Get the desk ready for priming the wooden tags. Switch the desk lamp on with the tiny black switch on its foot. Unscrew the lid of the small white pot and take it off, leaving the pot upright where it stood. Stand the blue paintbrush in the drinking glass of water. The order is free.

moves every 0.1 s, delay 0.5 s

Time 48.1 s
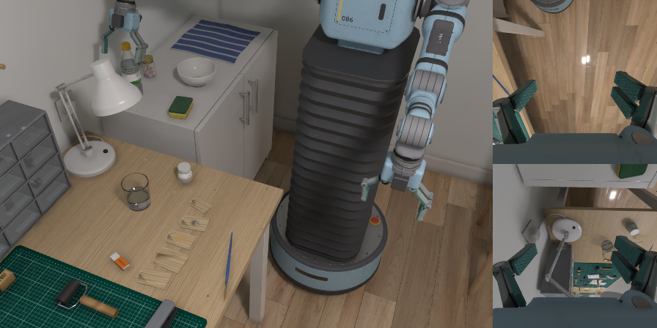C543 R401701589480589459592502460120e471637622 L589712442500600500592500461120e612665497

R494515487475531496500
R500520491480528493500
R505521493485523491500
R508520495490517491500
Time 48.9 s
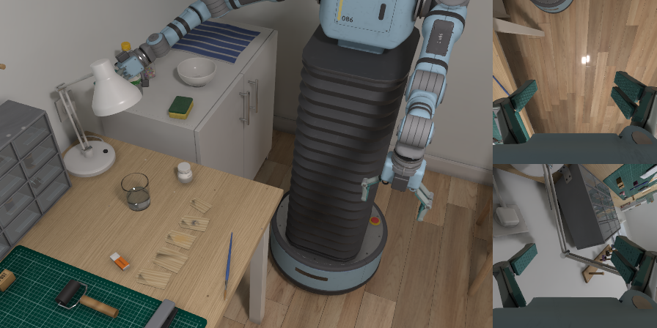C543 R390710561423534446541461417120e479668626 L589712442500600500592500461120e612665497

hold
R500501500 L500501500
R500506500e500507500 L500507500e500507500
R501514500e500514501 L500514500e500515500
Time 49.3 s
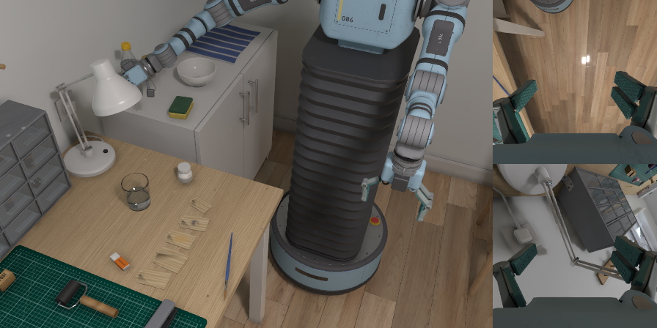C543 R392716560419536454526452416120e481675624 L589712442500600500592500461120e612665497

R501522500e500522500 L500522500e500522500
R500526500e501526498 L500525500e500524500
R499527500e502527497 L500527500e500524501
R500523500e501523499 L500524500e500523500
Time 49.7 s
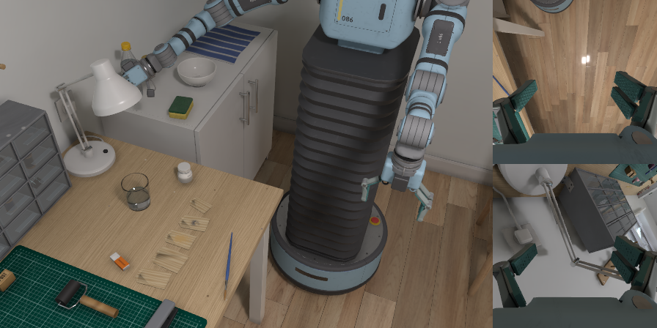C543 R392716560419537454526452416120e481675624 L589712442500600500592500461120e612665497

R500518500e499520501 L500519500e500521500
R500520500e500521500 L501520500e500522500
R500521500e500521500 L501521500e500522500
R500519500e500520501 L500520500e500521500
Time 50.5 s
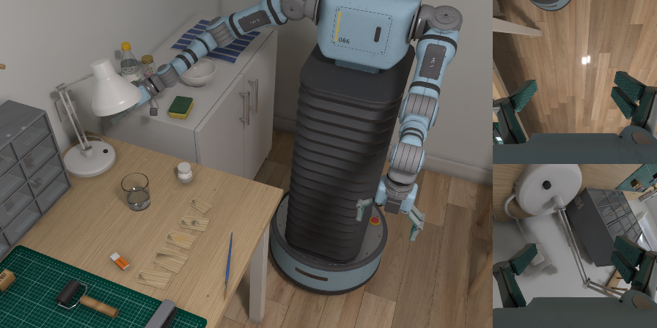C543 R392736560419537454526452416120e482693623 L589731442500600500592500461120e612683497

hold
L501501500
hold
hold
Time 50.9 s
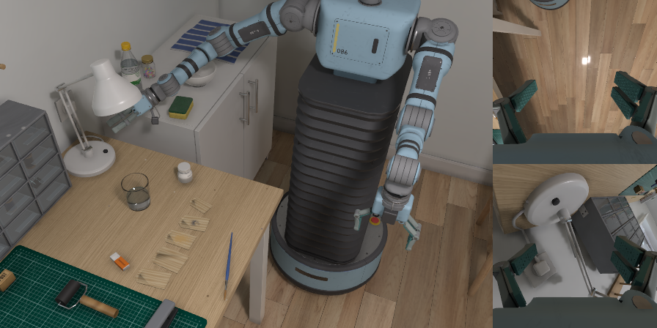C543 R392744560419537454526452416120e482702623 L589740442500600500592500461120e612692497

R501501500
R501501500500500500495
R499503499498502498500
R497504498495505496472
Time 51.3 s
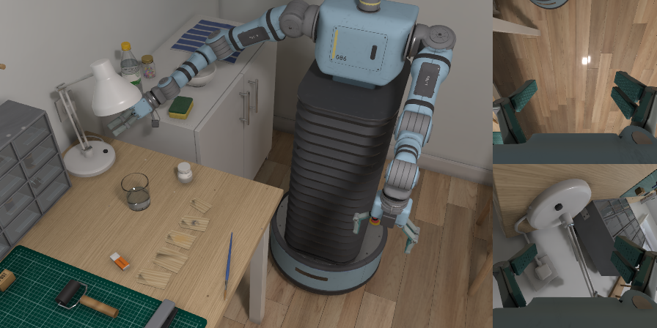C543 R392746560419537454526452416120e481706624 L589743442500600500592500461120e612696497

R497505497492507495500
R498506497491508494460
R498507496489509492472
R497507495487510490466
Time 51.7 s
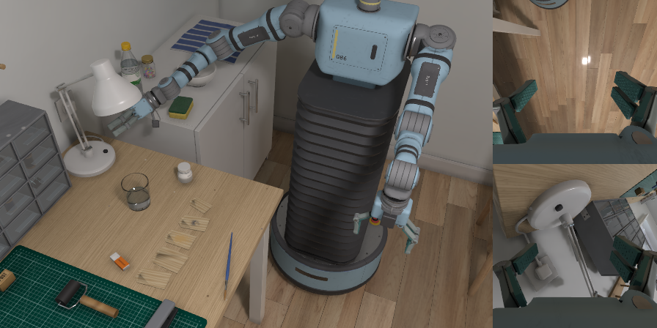C543 R392747560419537454526452416118e481706624 L589743442500600500592500461120e612696497

R497508495485512489500
R496508495484513488460
R496508496484514487472
R495509496482516486481
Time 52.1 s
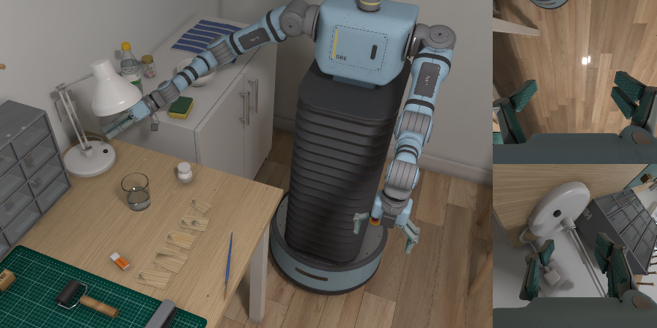C543 R391749558418538458512440421063e482709621 L589743442500600500592500461120e612696497

R494510497479521484500
R492511497477524482500
R493514499481521485500
R495517500486515489500
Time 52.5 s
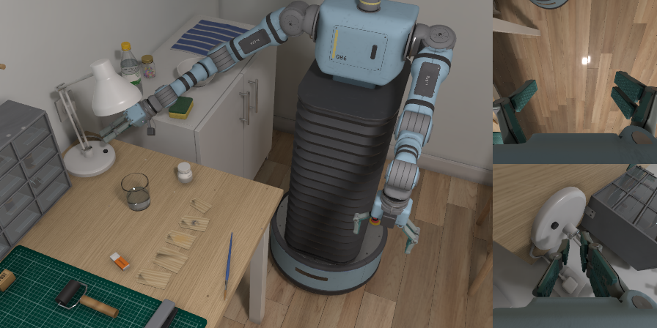C543 R389753556418544464488424436010e482712614 L589743442500600500592500461120e612696497

R497516500493508494500
R499513501
R501508501500501500500
R501505501
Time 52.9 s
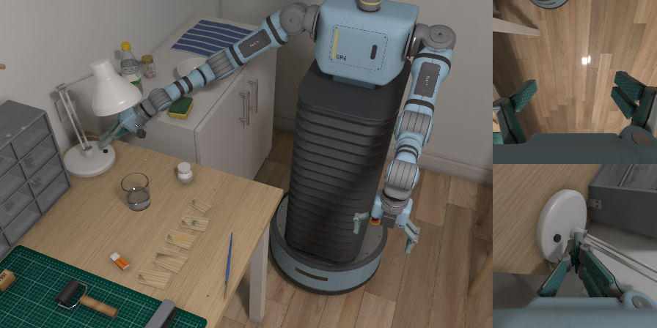C543 R386757555420554473454416471000e482713603 L589743442500600500592500461120e612696497

hold
hold
hold
R500502501 L499498500
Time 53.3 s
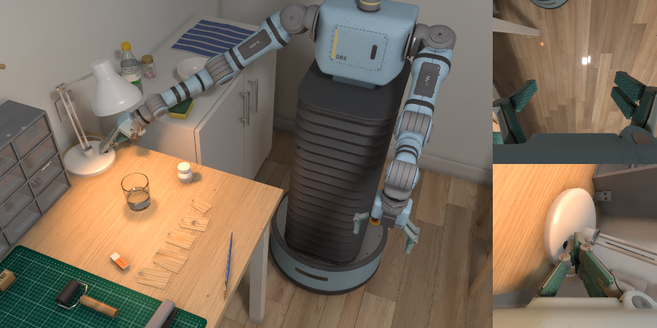C543 R385763555422557476445418484000e481712594 L589743442500600500592500461120e612696497

R500496501e500493500 L499492500e500493500
R500487501e500485500 L499484500e500485500
R500478501e500479502 L499477500e500478500
R501474501e500479504 L500475501e500478500
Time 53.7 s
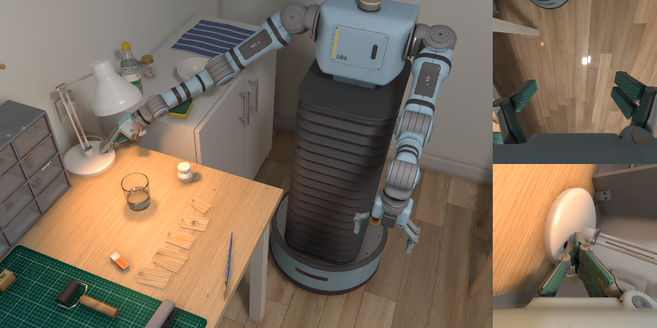C543 R385763555421557476445418484000e481712594 L590743442500600500592500461120e612696497

R501474500e500479504 L501475501e500478500
R501479500e500480501 L501480500e500480500
R500481500e500480500 L500481500e500480500
R500483500e500480498 L500484500e500481500
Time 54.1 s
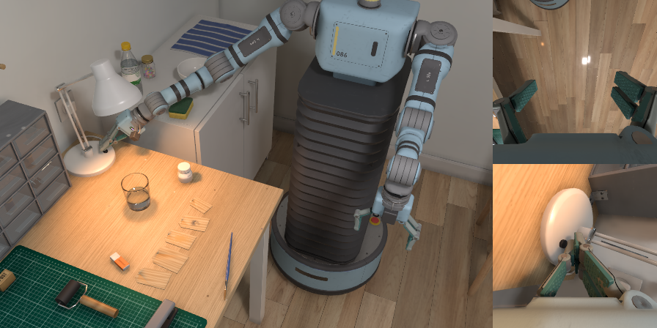C543 R385760555422558477445418484000e481710594 L589738442500600500592500461120e612693497

R500489500e501482494 L500490500e501485501
hold
hold
hold
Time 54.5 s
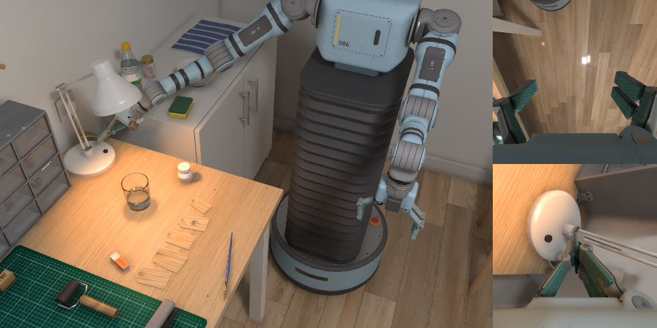C543 R385750555422557477445418484000e481701595 L589729442500600500592500461120e612684496

hold
hold
R508500496498501496500
R518502490497502491510
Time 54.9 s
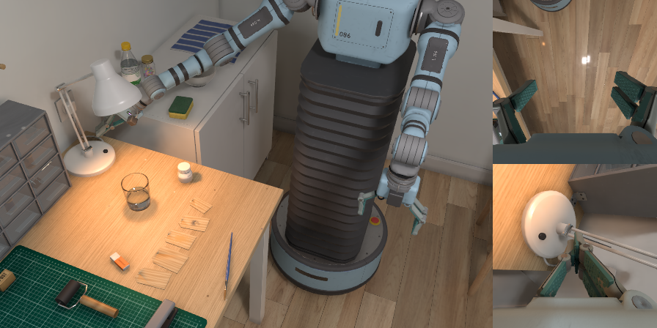C543 R385746555422558477445418484000e482694593 L589724442500600500592500461120e612678497

R533503483495504485508
R546503478494507480532
R554501476496509477500
R559500476498510476540
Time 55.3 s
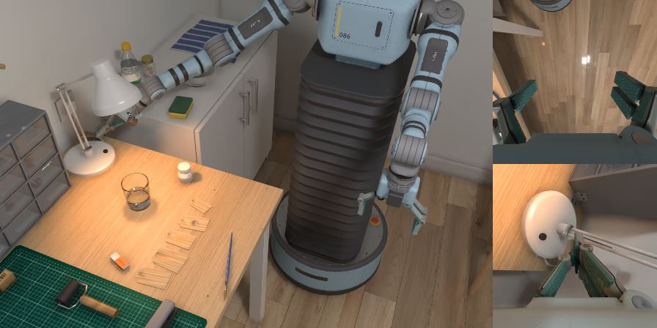C543 R385746555422558477444418484000e482694593 L589725442500600500592500461120e612678497

R560498477501512476539
R560497478503513476538
R560497478504513475500
R560498478504513474500
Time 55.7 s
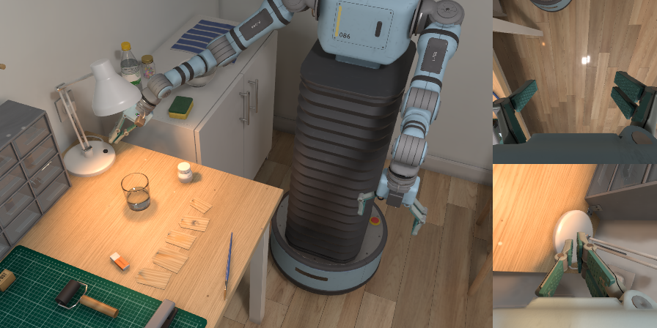C543 R400747547435573478427432495010e483697598 L589724442500600500592500461120e612678497

R558499478504513474500
R554500479504512475500
R543499483503509480500
R529499489502505486500
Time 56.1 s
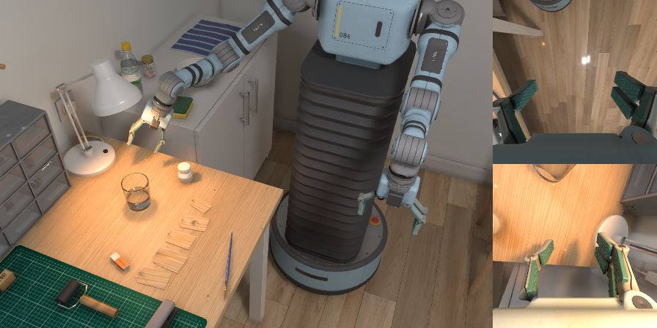C543 R422746539455589487411456507073e486700593 L589724442500600500592500461120e612678497

R514500495501503493500
hold
R501499500500500499500
hold
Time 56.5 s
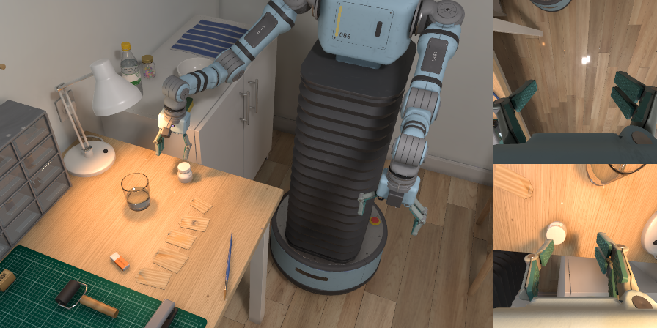C543 R449746529491600498403492525072e490699579 L589724442500600500592500461120e612678497

R500500500500500500496
R500504500
R501508500500500500488
R501515500
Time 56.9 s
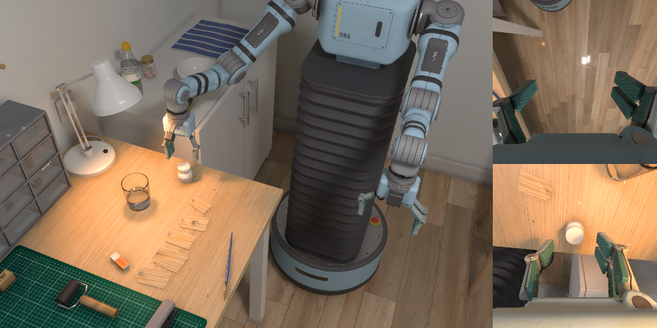C543 R454746527499600500404499528072e491698574 L589724442500600500592500461120e612678497

R500519500500500500494
R500519499
R500515499
R500510500
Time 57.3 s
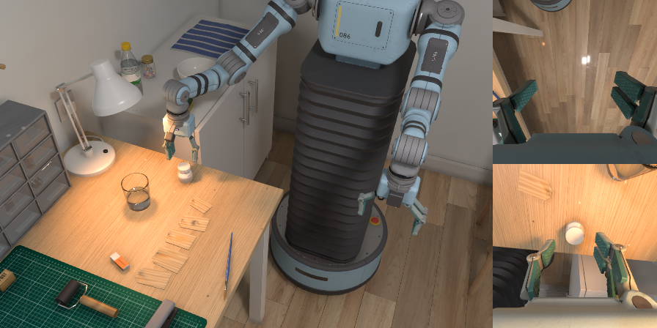C543 R454747527500600500404500528066e491698574 L589724442500600500592500461120e612678497

R500506500
hold
hold
R500499500500500500473
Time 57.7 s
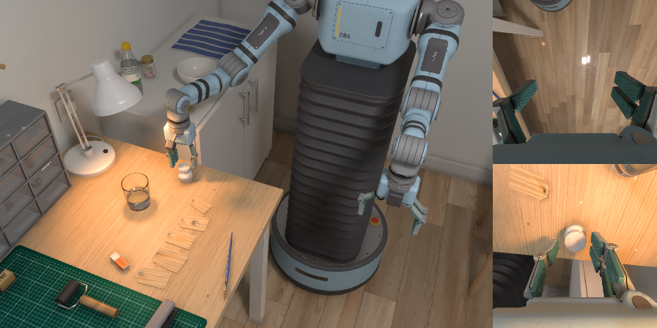C543 R454755527500600500404500528055e492699573 L589724442500600500592500461120e612678497

hold
hold
hold
hold
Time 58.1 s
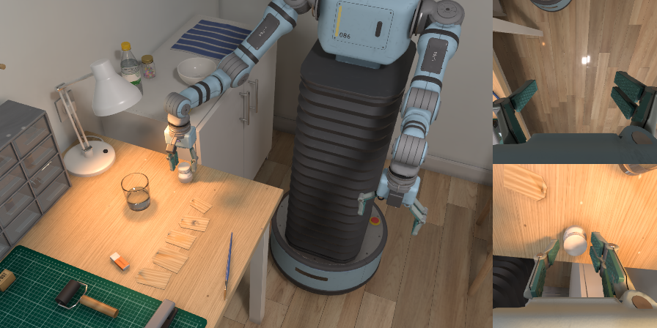C543 R454757527500600500404500528055e493700573 L589724442500600500592500461120e612678497

hold
hold
hold
R503493499500499500500 L497501501501496504500
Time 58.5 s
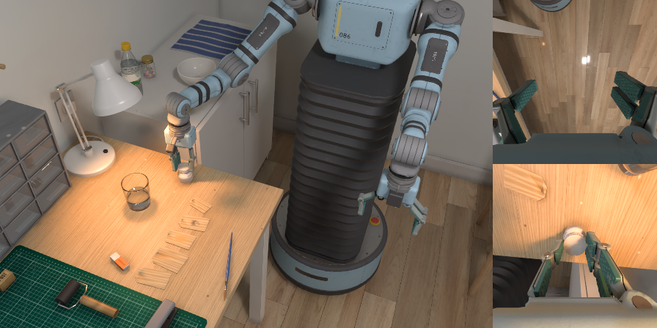C543 R454757527500600500404500528038e493700573 L589724442500600500592500461120e612678497

R507485495500498500500 L492502503503491509500
R519483484500494499500 L487505505506484514500
R531484472501490499500 L482507508509479519496
R540485465501488499500 L478510510512476522500
R543485463501489498500 L476511512515476522492
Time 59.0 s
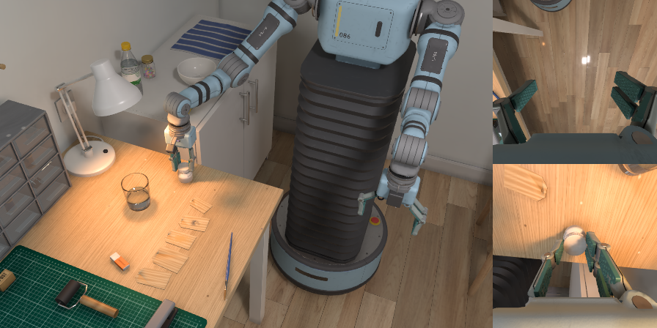C543 R454757527500600500404500528038e493700573 L589724442499600500592501462120e612678497

R543486463500490498500 L474511514517476522500
R542487464500491498500 L473512516517476522492
R543488464499492499500 L472513519518476522500
R544488464499493499500 L471512520520477521491
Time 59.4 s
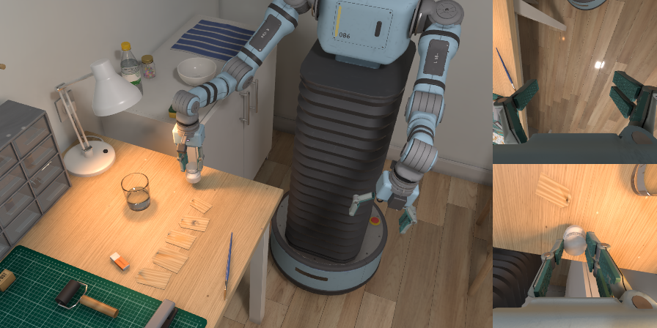C543 R463750519500600501402500518038e496700569 L582727445476597507596525487116e616681496

R545489465499494499500 L471513521522478521500
R545489467499495499500 L472513522522478521491
R546488468499495500500 L472513523523478521500
R547487469498494500500 L471512524525478521493
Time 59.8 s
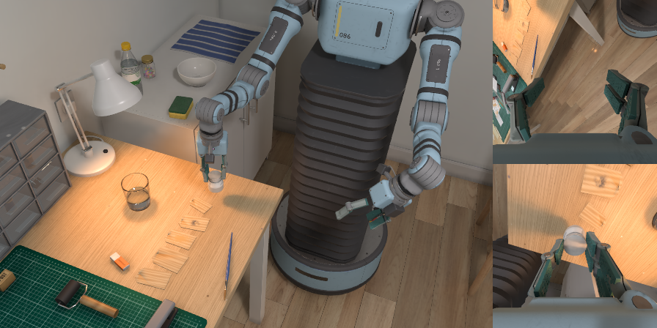C543 R482744503502600502400502503038e507699556 L571732451444582514581551529101e621689499

R546486473498493500500 L472511524526479520500
R543486477498492501500 L472510525527480520500
R534488484499493501500 L472509525528481521500
R522491490499495500500 L473508523528483520495
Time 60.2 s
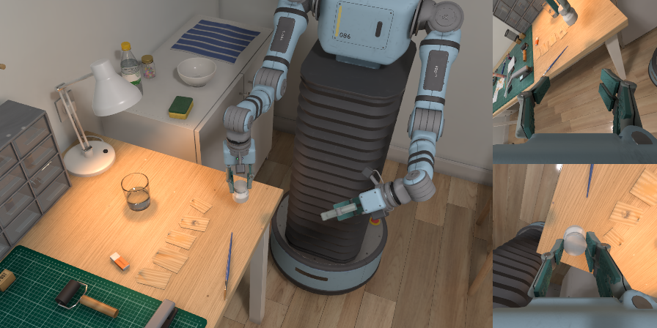C543 R501740488502600502400502495038e520693544 L558738460418556513549555568085e625702508

R511495495 L470506519524487516500
L467504511517492510495
L466503505509497505500
L469503500503499501500
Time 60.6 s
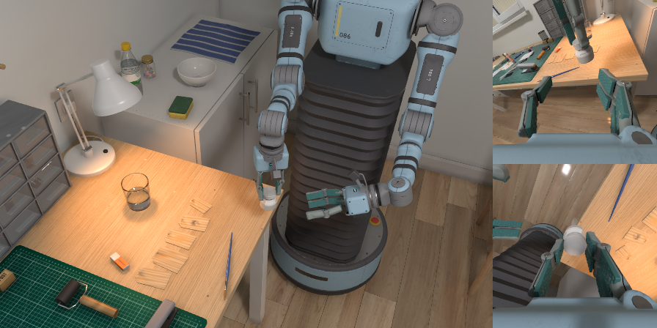C543 R520734478500600500401500484037e532685536 L546742470404527502511531594078e625713521

L476502498
L484502498
L493501500
L497500500500500500497
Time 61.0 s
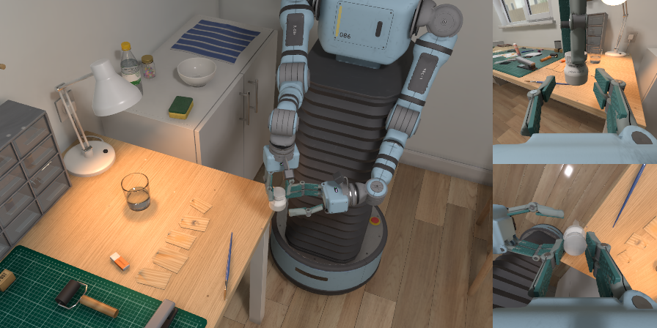C543 R525732476500600500402500481038e535682534 L533744476401507491491501600068e618716530

L499500500
hold
hold
hold
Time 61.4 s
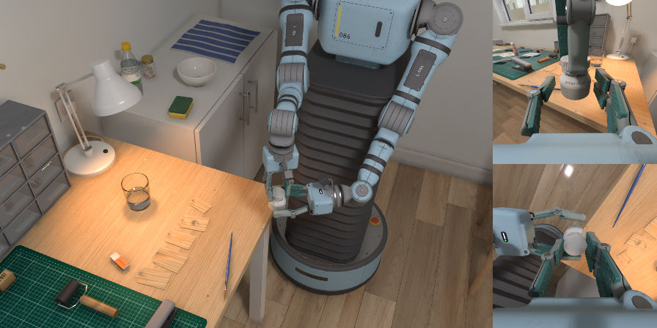C543 R524732476500600500402500481037e535682535 L524745476401507491491500600068e610709523

L500500500500500499469
hold
hold
L501500500
hold
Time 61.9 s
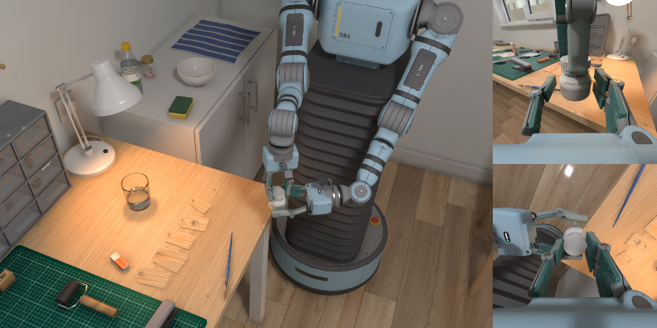C543 R524732476500600500402500481037e535682535 L524745476401507491491500600065e609707522

hold
hold
hold
R500500501500492500500
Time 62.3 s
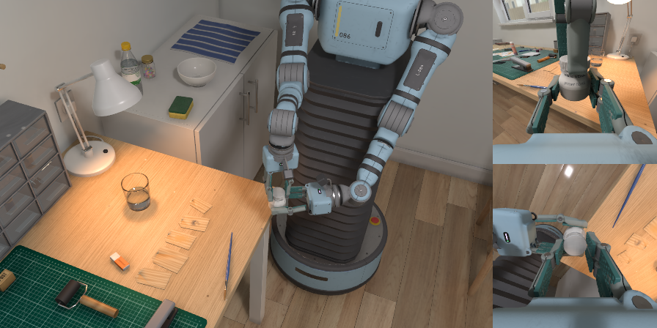C543 R524732476500600500402500481037e535682535 L524745476401507491491500600045e609708522

R500500501500484500500
R500499501501474500500
R500499502501467500500
R500499502501460500500
R500499501501458500500
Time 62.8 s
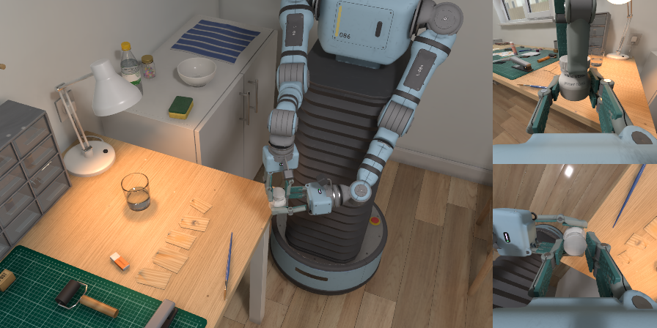C543 R524732476500600500402500480037e535683535 L524745476401507491491500600045e609708523

R500499501501457500500 L501499500500502501500
R500499501500459500500
R500499501500459500500
R500499501501458500500
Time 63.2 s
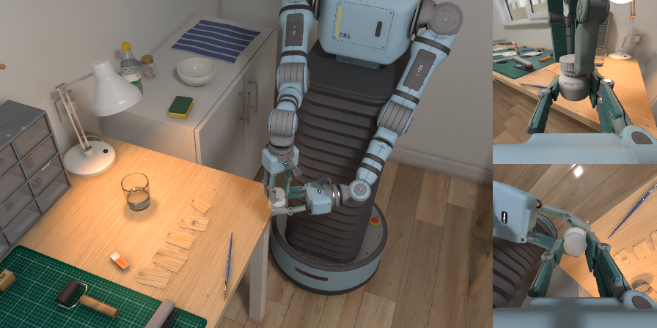C543 R524733476500600499412500452037e535683535 L524745475401507489489500599045e609709524

R500499501501458500500
R500499501501460500500
R500499501501468500500
R500499501501476500500
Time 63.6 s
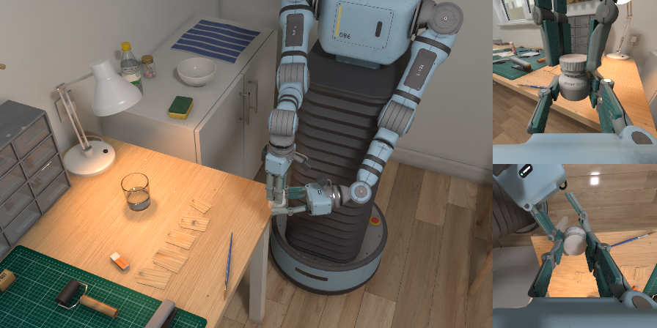C543 R524733476500600499462499407037e535683535 L524745475401507491491500600045e609707521

R500499501501487500500
L500499501
hold
hold
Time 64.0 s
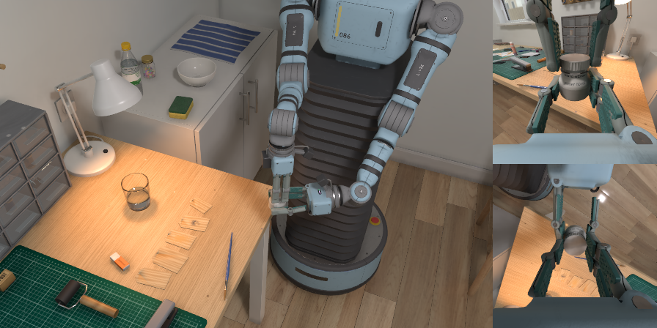C543 R524732476500600499520499402037e535683535 L524745475401507491491499600045e609707521

hold
hold
L501499500499500500530
hold
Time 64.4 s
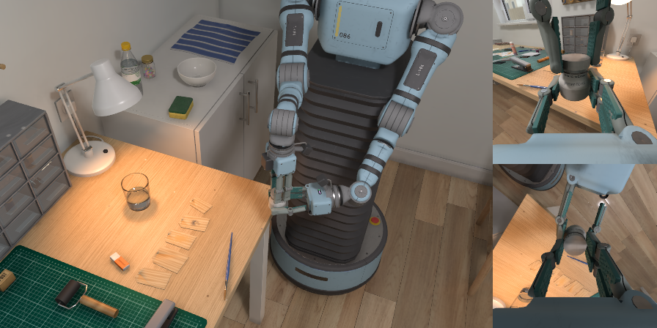C543 R524732476500600500536500407037e535682535 L524745475401507491491499600045e609707522

hold
hold
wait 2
L504500501500500500505
L513499502
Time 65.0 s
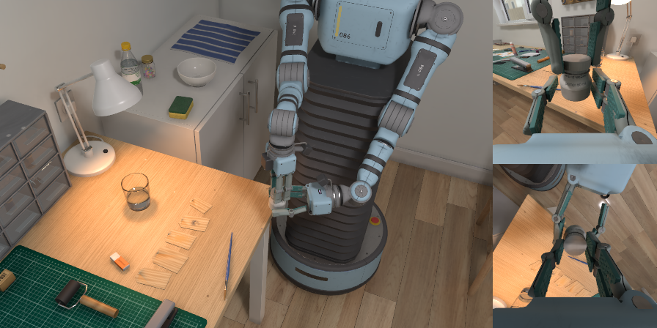C543 R524732476500600500536500407037e535682534 L524745475401507491491500600067e609707522

R496501503500501500500 L528498501500500500510
R488503507500503500500 L543497501
R475508514501506499500 L553497499
R462512521502509499500 L554497494
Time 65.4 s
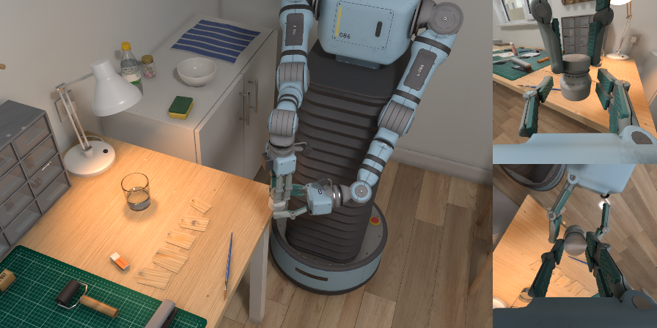C543 R524732476500600500536500407037e535682534 L524745475401507491491500600075e609708522

R453515528502511500500 L547498492
R450516531502511500500 L533498493
R450515534502510500500 L518499496500500501503
R449514536502509501500 L508499498
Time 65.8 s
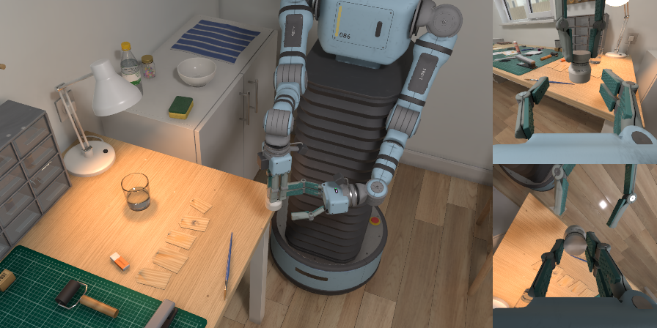C543 R521733478500600500533500406037e534684535 L538744476401508491491500600088e618716530

R450512537501507501500
R452512538501507501500
R453512539500507501500
R453512540500507501500
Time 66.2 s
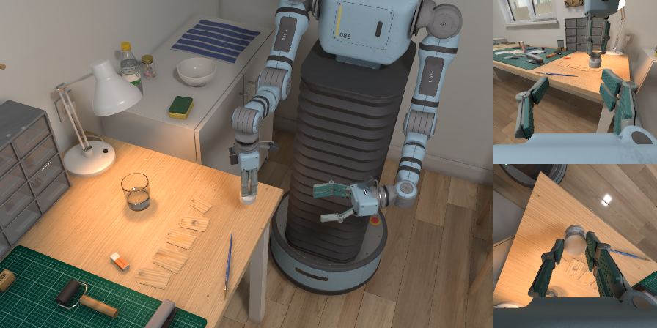C543 R501740489502600503518502402037e523692542 L555744473401508491491500600088e632720531

R453512541499507502500 L500500500
R454512541499509502500
R461514535499509501500
R472518524499507501500
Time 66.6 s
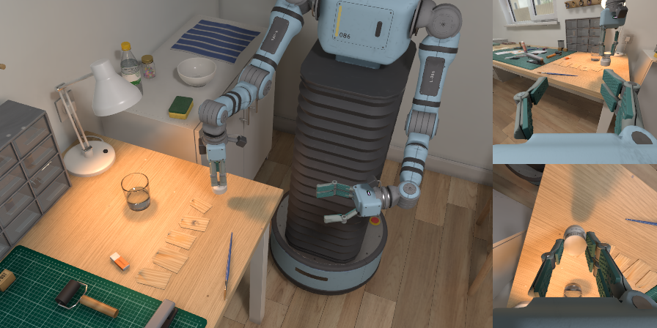C543 R480745505502600503507503400037e509698553 L556743473401507491491500600091e633720531

R484516513499505502500
R495510505
R500505501
R501501499
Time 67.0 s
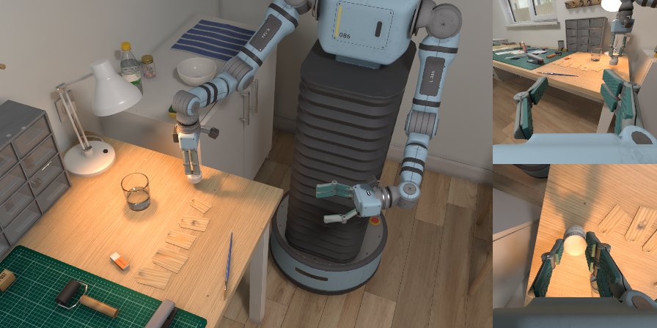C543 R460751522501600501494501400037e496700568 L556743473401507491491500600091e633720531

hold
hold
hold
R501503499
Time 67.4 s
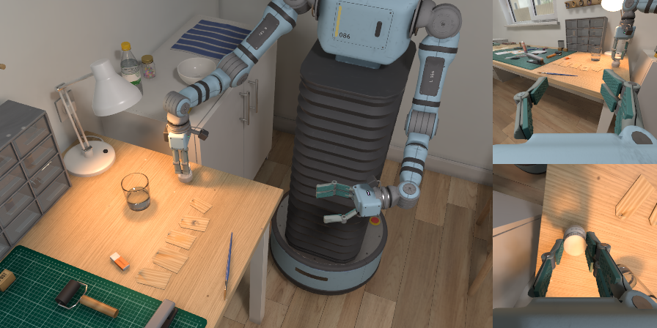C543 R454757528500600500489500401037e493700573 L556743473401507491491500600091e633720531

R501505499500499500500
R500506500500496500500
R500507500500491499500
R500508500500481499500
R500508500500470500500
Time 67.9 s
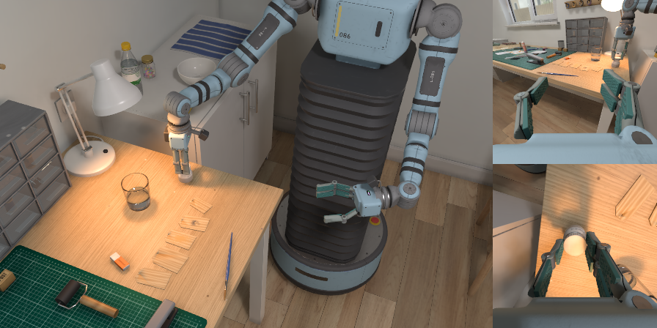C543 R454757527500600500489500401037e493700573 L556743473401507491491500600091e633720531

R500508500500459500500
R500509500501450499500
R500509500501447499500
R501509500500445500500
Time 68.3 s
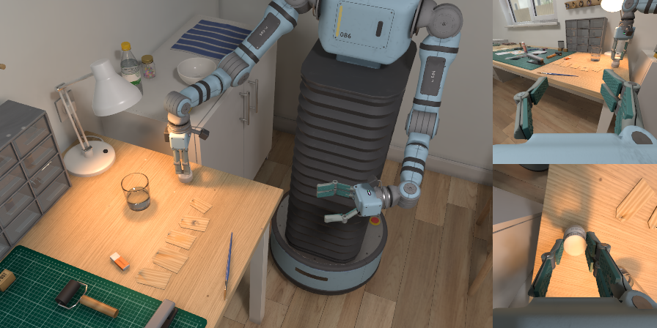C543 R454757527500600500495500400037e493699573 L557743473401507491491500600091e633720531

R501509500500445500500
R500509500501445499500
R500509500501445499500
R500509500500446500500
